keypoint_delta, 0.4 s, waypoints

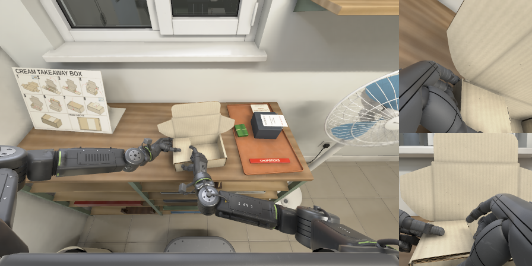R -50 553 314, -59 56 59, 36 -46 81, 47, tips 12 -1 104, 12 81 105, 5 36 62, -8 34 55, -18 33 50. L -100 568 383, 92 34 17, 29 -36 -89, 51, tips 14 3 104, 13 -84 105, 5 -37 62, -8 -34 55, -18 -33 50. Base. Head 0 52. Camera 1403, 0 78 62, 100 0 0

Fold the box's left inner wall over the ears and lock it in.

R501493537494514432461535440t500500500i499500500m500500500r500499499l500500500 L501500500500500495498503503t494502499i500501501m500500500r500500500l500500500 B500500500
